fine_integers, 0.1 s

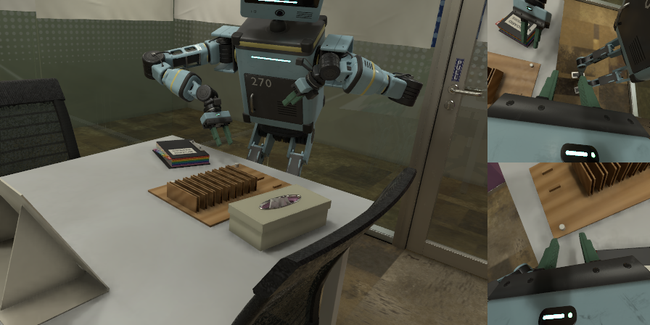R 447 -57 89, 36 58 -73, 84 -54 -1, 40. L 349 155 261, -23 -67 -71, -94 33 -1, 39. Base. Camera 1857 594 576, -87 -35 -34, -40 92 7
44662,-5691,8881,-23016,-12612,-9112,3958,34904,15492,26105,14134,-19943,5876,3882,0,0,0

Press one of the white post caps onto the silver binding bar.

45217,-2657,7872,-22725,-12872,-9181,3958,34901,15499,26128,14128,-19939,5884,3882,4,2,0
